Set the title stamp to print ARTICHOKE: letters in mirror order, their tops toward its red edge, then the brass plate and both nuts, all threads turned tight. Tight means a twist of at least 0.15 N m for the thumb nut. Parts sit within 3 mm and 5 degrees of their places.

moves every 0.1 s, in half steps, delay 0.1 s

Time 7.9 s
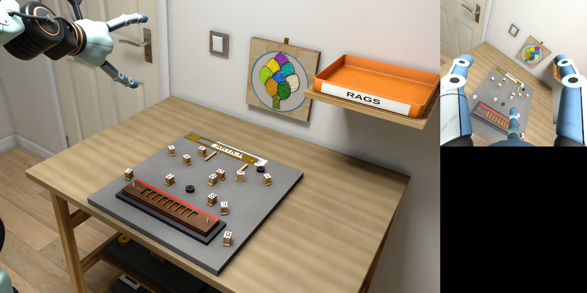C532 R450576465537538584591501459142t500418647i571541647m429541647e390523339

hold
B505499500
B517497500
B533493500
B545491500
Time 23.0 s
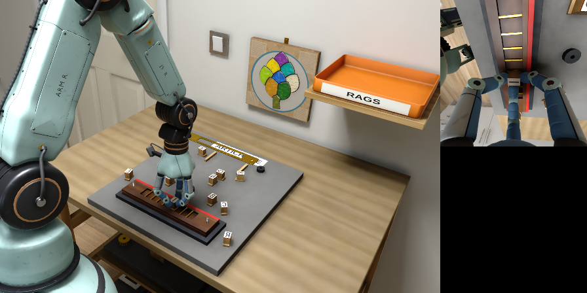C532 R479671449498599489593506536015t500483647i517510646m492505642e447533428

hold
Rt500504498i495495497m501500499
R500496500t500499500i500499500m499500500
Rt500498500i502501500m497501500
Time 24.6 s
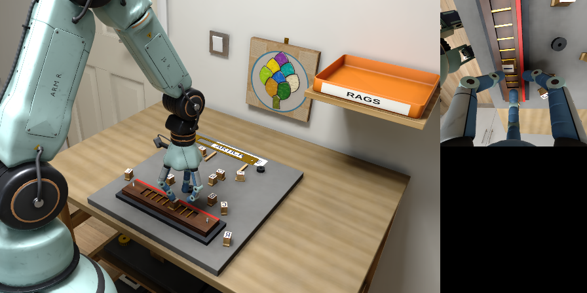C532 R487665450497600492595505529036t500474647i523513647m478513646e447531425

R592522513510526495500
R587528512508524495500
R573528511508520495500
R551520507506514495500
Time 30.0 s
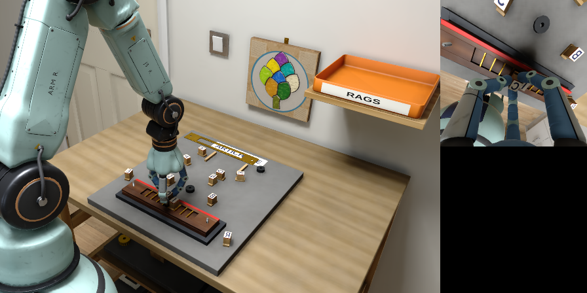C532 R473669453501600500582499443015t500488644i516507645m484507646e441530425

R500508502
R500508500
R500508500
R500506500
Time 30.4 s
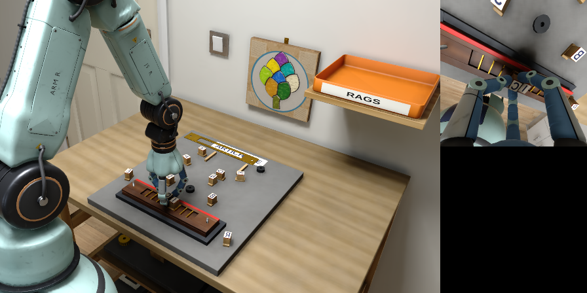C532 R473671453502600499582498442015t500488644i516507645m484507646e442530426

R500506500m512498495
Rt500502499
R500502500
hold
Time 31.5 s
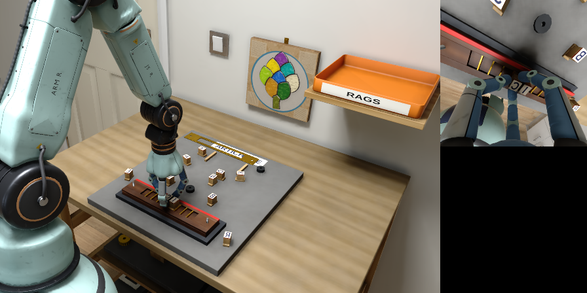C532 R473671453502600499582498442021t500485644i519508646m482508646e443531427

Rt500491502i503504501m497504501
R500498500t500497501i499501500m501501500
R500492500t500499501i498499501
R500482500m502499500
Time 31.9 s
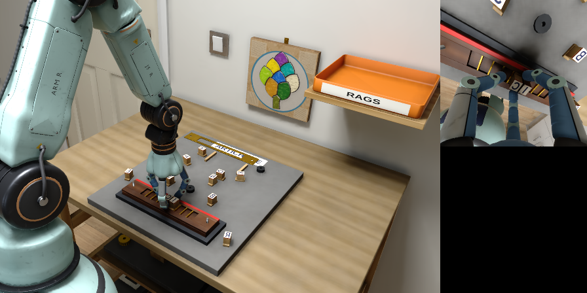C532 R473671453502600499582498442033t500476646i522512646m479512646e442530426

R500472500i499500500
R503468506i499500500
R506478520500496500500
R512492537500492500500
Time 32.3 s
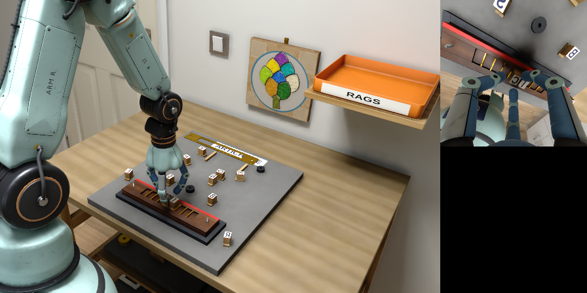C532 R473665455502600499582498443032t500476646i521512647m479512646e439528423

R520498562500488500500
R524498582500484500500
R527500594500482500500
R530500604500480502500
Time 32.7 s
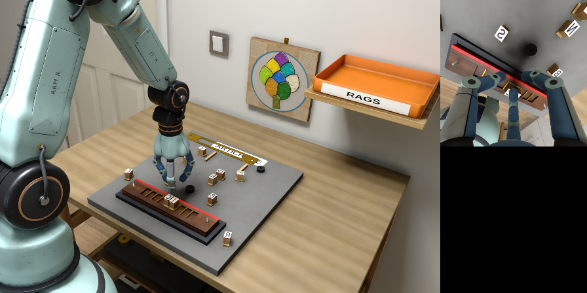C532 R478665472502600499588498453032t500476646i521512647m480512646e443533431

R532500605502478502500
R532500605502478500500
R532500605502480500500
R532502603502480500500
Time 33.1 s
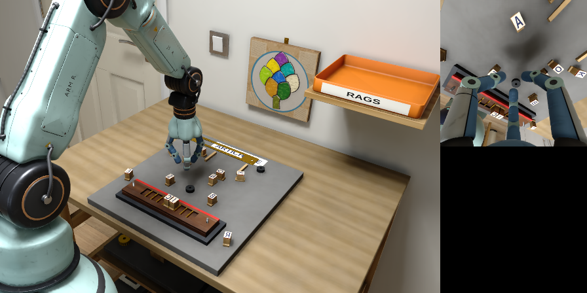C532 R485665492501600499594499466032t500476646i521512647m480512646e448542443

R532510603502480500500
R530520602502480502500
R527528590502482502500
R523530574502486500500
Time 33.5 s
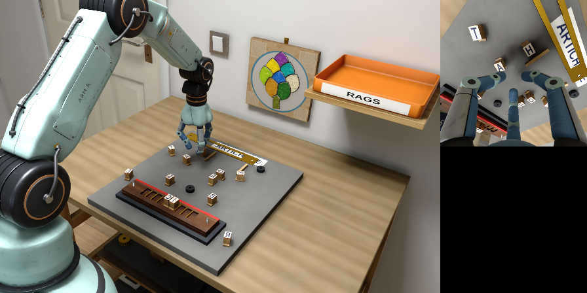C532 R491668514500600499598500480032t500476646i521512647m480512646e454557455

R517522551502490500500
R509510531502494500500
R503502514
hold
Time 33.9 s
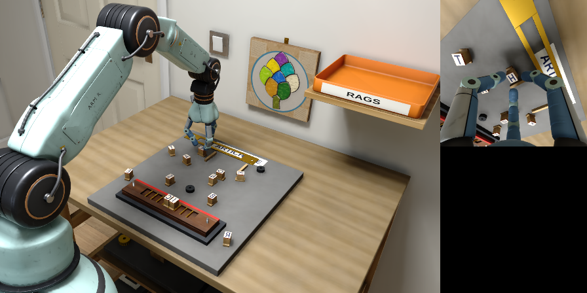C532 R494672524500600500599500487032t500476646i521512647m480512646e456564460

hold
R502508500
R502516500
R502520498500502500500
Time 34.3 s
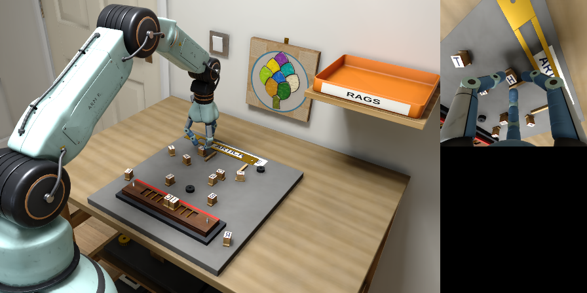C532 R494673524500600500599500487032t500476646i521512647m480512646e456565460

R500518498
R500514498500502498500
R500510500
R500506500
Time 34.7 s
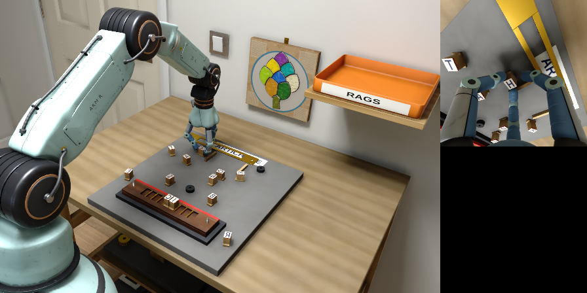C532 R495676524501600500599499485032t500476646i521512647m480512646e456566461

hold
hold
Rt500505500i496497500m504498500
hold
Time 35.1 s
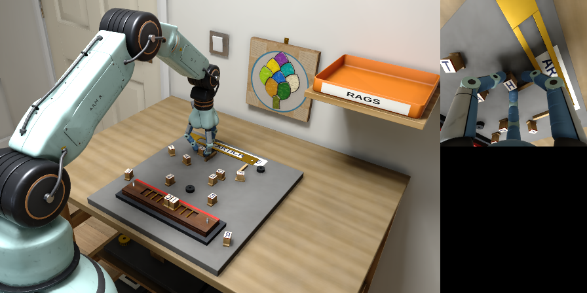C532 R495677524501600500599499485030t500477646i520512647m480511646e456566461

Rt500505500i495497500m504498500
Rt500505500i495498500m504498500
Rt500501499i498499499m502498499
Rt500504498i495497497m506496497
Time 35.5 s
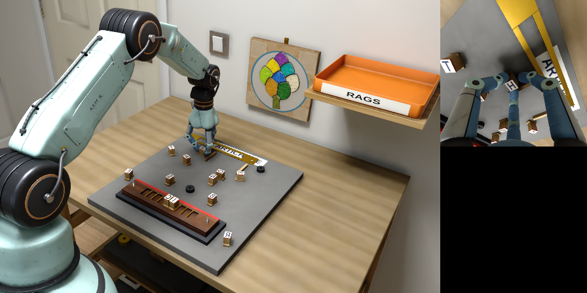C532 R495677524501600500599499485021t500481647i515508646m483511647e456566461

Rt500507496i492495495m510493494
Rt500509496i492495495m510493494
Ri493496497m509492495
Ri496498499m507491496
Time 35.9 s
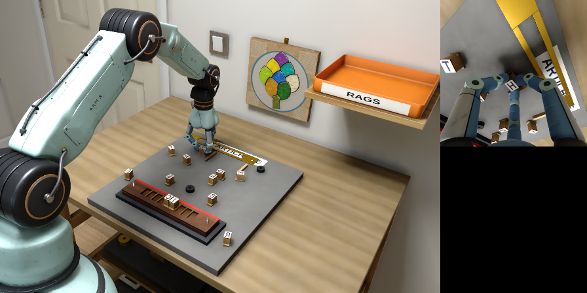C532 R495677524501600500599499485015t500482646i510505643m486511645e457566461

Rt500507498i498499500m505492497
Rt500506498i500501500m504492498
hold
Ri500500499
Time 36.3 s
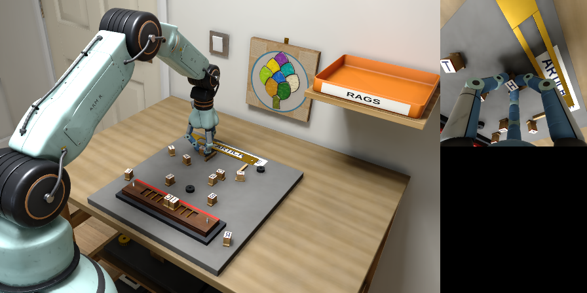C532 R495677524501600500599499485016t500482646i510506644m484510646e457566461

R500492500i499499499
R500482500
R500468498
R497456494500496500500m506491496
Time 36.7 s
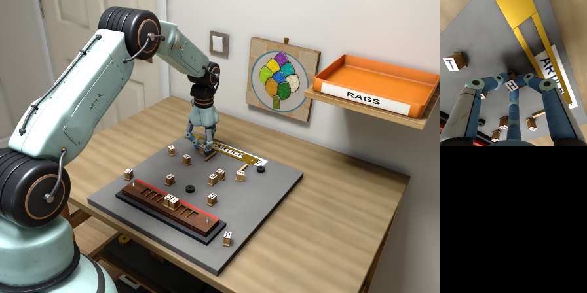C532 R495673524501600500599499485016t500482646i510506643m484510647e456564460

R492452481500486500500
R486456463498474500500
R478468442498460500500t500507497
R471480422498446502500i498498499m507491495
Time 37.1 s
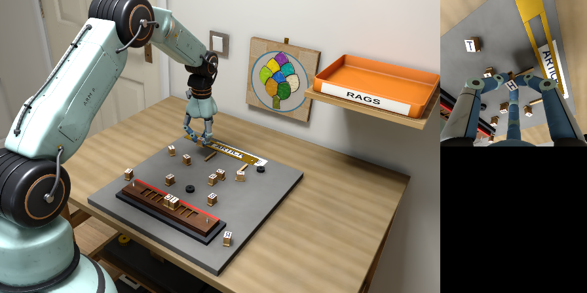C532 R491664514501600500600499510016t500482646i510506643m484510647e453554453

R465492409500438502500t500508497m508490495
R465498403500432500500t500508496i497498498m508490494
R462500399498430500500i497498499
R462500399498430500500t500509496
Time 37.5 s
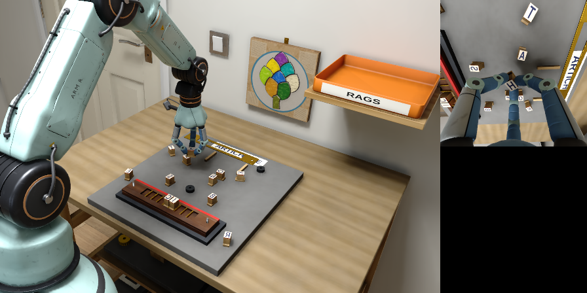C532 R484663495501600501586499551015t500482646i509505643m485510646e447541442

R462502399498430500500i498499499m507490495
R462502399498430500500
R462500399498430500500
R463500403498430500500
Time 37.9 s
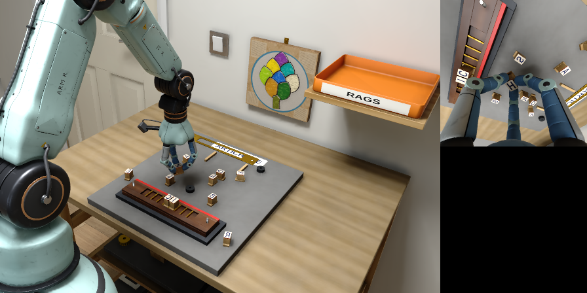C532 R474663470501600501543499590015t500482646i509505643m484510646e441532430

R468500415498438500500
R473500430498450500500
R483502451498466500500
R489506471498478500500
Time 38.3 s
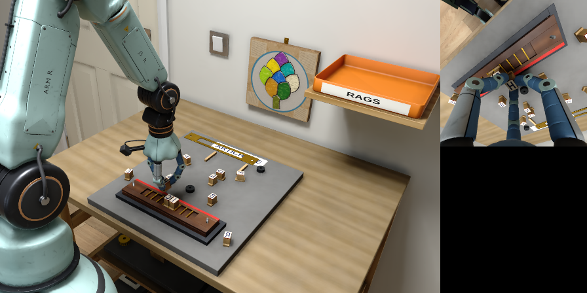C532 R469663457500600501511499599015t500482646i509505643m484510646e437527421

R495516486
R500524498
R500524500
R500516500i499499499m507489495
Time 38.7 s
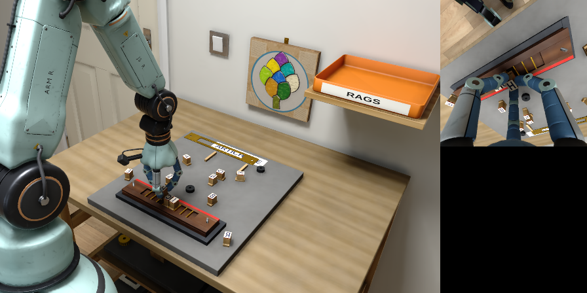C532 R469668456500600500508500600015t500482646i509505643m484510646e439529424

R500508500
hold
hold
R498504502498500498500
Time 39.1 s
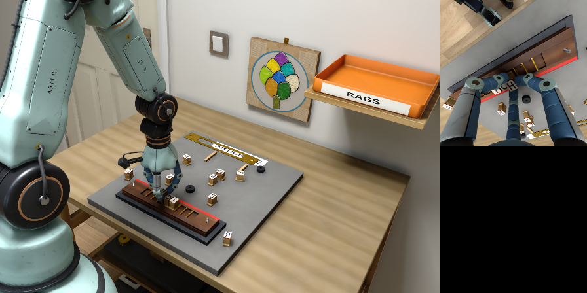C532 R469668456500600500508500600016t500482646i509505643m484509646e440529425

R496506502496502496500
R496506502496502496500
R498508502
R500508500
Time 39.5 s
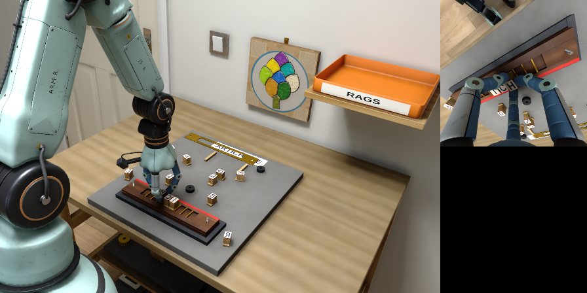C532 R468670456502600498509502600016t500482646i509505643m484509646e440530427

R500508500
R500506500i500499500
R500504500
R500502500
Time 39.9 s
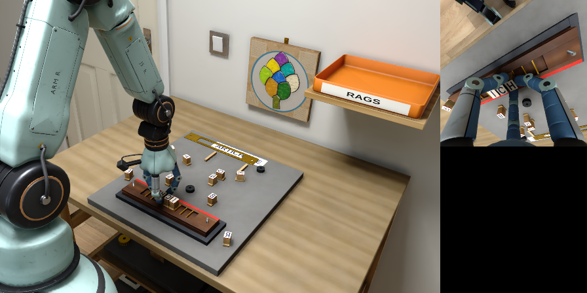C532 R468671456502600498509502600016t500482646i510505643m484509646e440531428

hold
hold
Rt500504498m504495498
R500498500t500499500m501500500
Rt500498500i502501500m498501500
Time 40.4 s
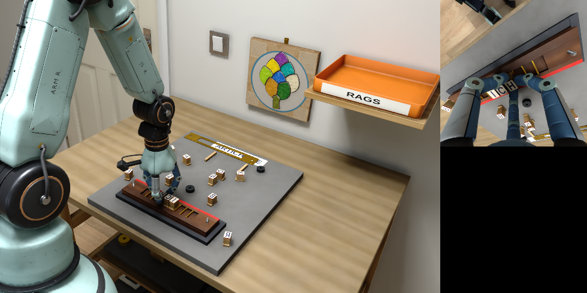C532 R468671456502600498509502600017t500481646i510505643m484510646e440531428

Rt500496500i504502500m496502500
Rt500494500i508505502m494503500
Rt500494500i509506503m494503500
Rt500497500i508506503m497501500
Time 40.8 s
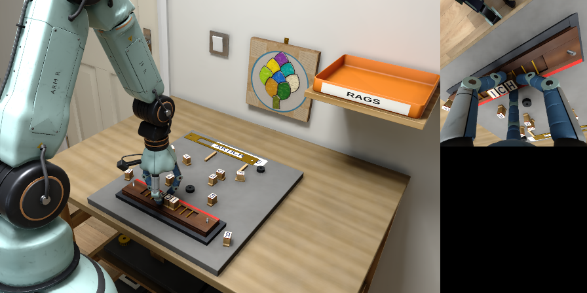C532 R468671456502600498509502600031t500474646i517509645m478513646e440531428

Ri506504502
R500492500
R500482500
R499474508
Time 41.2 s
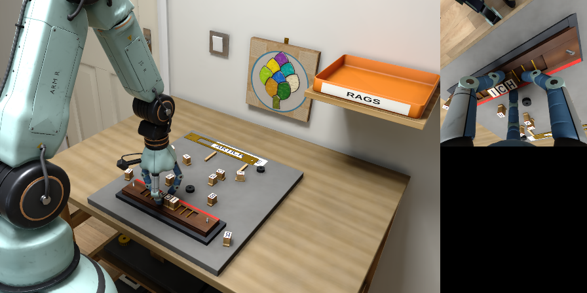C532 R468668456502600498509502600035t500474646i521512646m478513646e439530426

R500472520i501501500
R502480540
R502490560500502502500
R502498584
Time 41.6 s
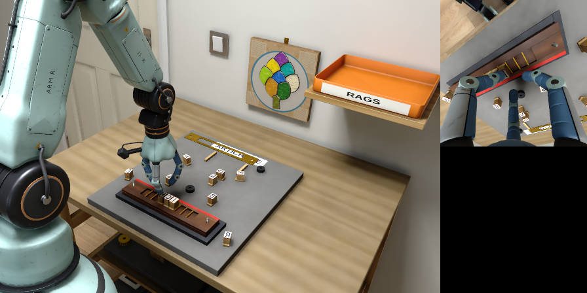C532 R469665465502600498510502600036t500474646i522513646m478513646e438530427

R503500600
R502500606502502500500
R502500608
R502500608504502502500
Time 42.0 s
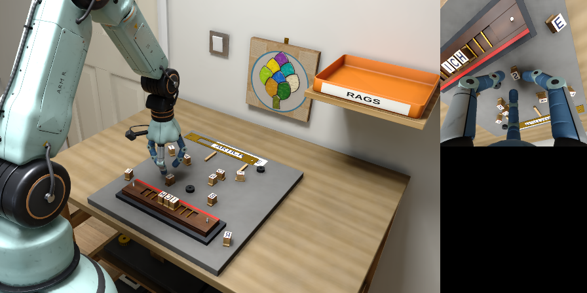C532 R469665490501600498511502599036t500474646i522513646m478513646e440536438

R502502606
R502510608
R502520606502502502500
R503528592
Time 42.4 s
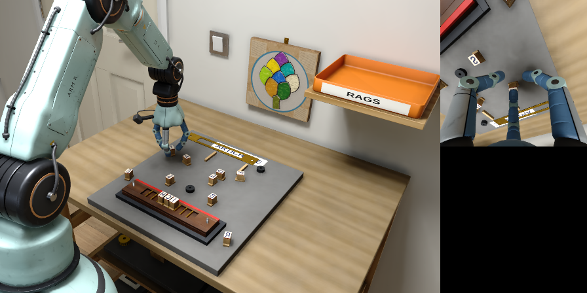C532 R470667511500600499512501599036t500474646i522513646m478513646e443547451

R503530574
R501522550
R501510530
R501502514
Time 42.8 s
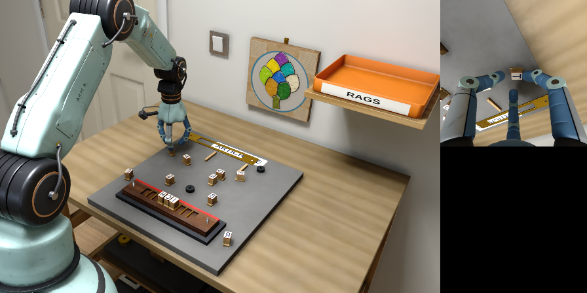C532 R470672523500600499513501599036t500474646i522513646m478513646e444556459

R500500504502500500500
hold
hold
R500508500
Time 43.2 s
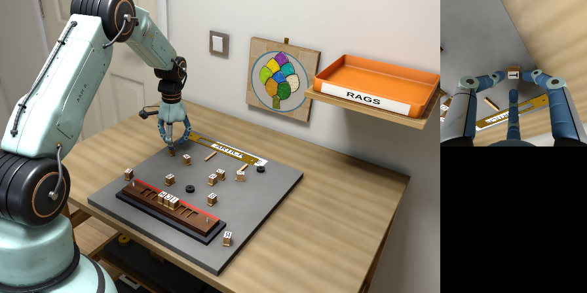C532 R470672523500600500513500599036t500474646i522513646m478513646e444556459

R500518500500498500500
R502522500500496500500
R502520500500496500500
R500514500
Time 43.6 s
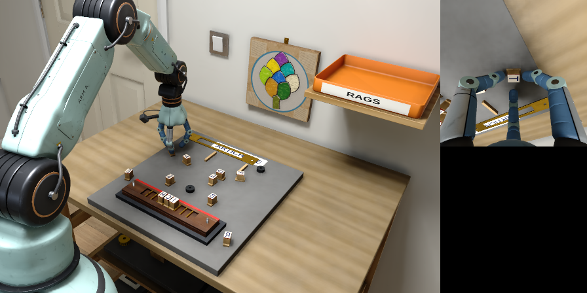C532 R470676523500600500510500599036t500474646i522513646m478513646e445558460

R500510500
hold
R500502500
Rt500506500i495497500m505497500
Rt500503500i499499500m501499500
